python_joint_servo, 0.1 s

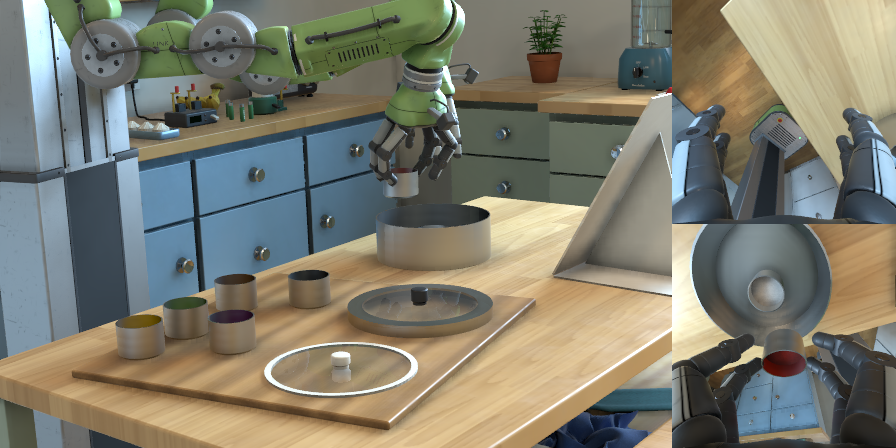R joints -26 23 56 21 139 143 -84, 507 76 130, -27 15 -95, -53 -85 2, 60, tips 18 -38 139, 18 38 139, -18 34 148, -18 -34 148. L joints 25 -24 82 57 116 153 -136, 432 361 127, 0 0 -100, 69 -73 0, 126, tips 18 74 147, 18 -74 147, -18 -74 147, -18 74 147. Torso joints 772. Base. Camera 1224 -1503 446, -46 86 -22, 89 46 -5
right.servo_j([-0.446, 0.404, 0.985, 0.372, 2.424, 2.500, -1.474])
right.gripper.move(0.060)
right.move_thumb(0.018, -0.038, 0.139)
right.move_index(0.018, 0.038, 0.139)
right.move_middle(-0.018, 0.034, 0.148)
right.move_ring(-0.018, -0.034, 0.148)
left.servo_j([0.433, -0.420, 1.429, 0.991, 2.018, 2.666, -2.367])
left.gripper.move(0.126)
left.move_thumb(0.018, 0.074, 0.147)
left.move_index(0.018, -0.074, 0.147)
left.move_middle(-0.018, -0.074, 0.147)
left.move_ring(-0.018, 0.074, 0.147)
torso.move(0.772)
base.move(0.000, 0.000, 0.000)

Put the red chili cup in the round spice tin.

right.servo_j([-0.474, 0.479, 0.881, 0.383, 2.466, 2.436, -1.442])
right.move_middle(-0.018, 0.025, 0.147)
right.move_ring(-0.018, -0.025, 0.147)
left.servo_j([0.433, -0.421, 1.430, 0.990, 2.018, 2.668, -2.367])
